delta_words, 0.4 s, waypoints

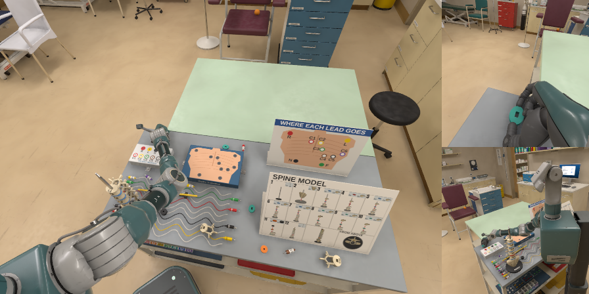R -414 973 773, -50 86 12, 23 0 97, 19, tips 18 23 106, 17 69 107, 6 44 71, -10 40 63, -21 39 57. Base. Camera 969, -4 82 58, 100 5 0

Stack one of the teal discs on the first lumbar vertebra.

R right 1 up 21 near 2 tipaway 0 close 15t500505499i501492498m500500495r500500495l500500497 B500500500
